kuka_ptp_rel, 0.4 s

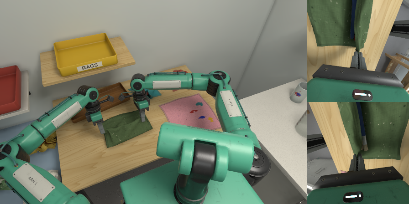R joints 91 23 -93 90 110 -93 -23, 545 -48 71, -34 5 -94, 94 0 -34, 3. L joints 92 37 -92 95 110 -97 -31, 545 166 84, -36 -5 -93, -93 0 36, 3. Torso joints 620. Base. Camera -68 157 921, 61 -27 -74, -39 -92 1

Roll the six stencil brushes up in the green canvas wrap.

R: PTP_REL {A1 -3.57, A2 -3.59, A3 -0.21, A4 -10.57, A5 5.61, A6 -5.93, A7 -5.42}
R: GRIP(3.3)
L: PTP_REL {A1 -3.45, A2 -4.37, A3 -1.16, A4 -10.79, A5 4.93, A6 -5.34, A7 -5.02}
L: GRIP(3.4)
SET_torso({t1 5.3})
